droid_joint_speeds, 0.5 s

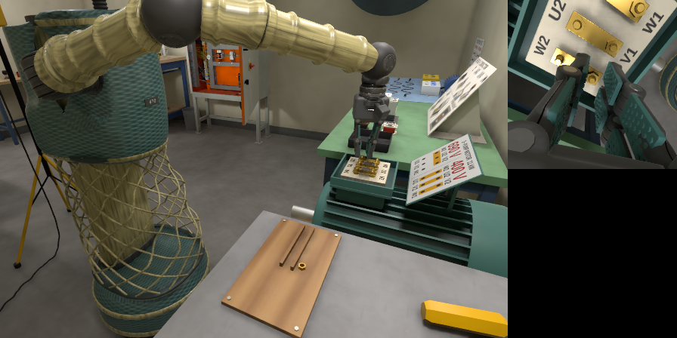R joints 107 8 61 65 117 75 126, 905 68 102, 0 -1 -100, -97 -23 0, 18. Torso joints 579. Base. Camera 978 -737 420, -42 79 -44, 89 45 -3

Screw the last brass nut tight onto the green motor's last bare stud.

[0.01, 0.27, 0.11, 0.18, -0.14, 0.08, -1.31, 0.69, 0.000, 0.000, 0.000, 0.000]
